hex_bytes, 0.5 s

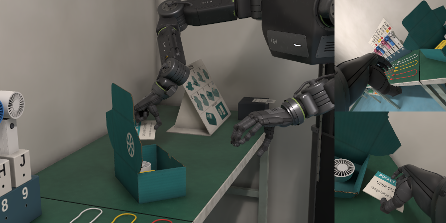R -77 450 1606, 0 100 0, -100 0 6, 39, tips 13 5 97, 13 75 98, 6 38 53, -8 36 47, -18 35 43. L 182 379 1187, -46 88 -9, 87 47 16, 58, tips 13 -4 104, 18 -74 105, 3 -74 105, -11 -75 102, -23 -73 92. Base. Camera 1369, 0 24 97, 100 1 0

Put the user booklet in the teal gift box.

DD57C08227EE7F6456B4D8008008008008008008008008008008008008008008007FC801801800800800486800800800800800800800800800800800800800800800800800800
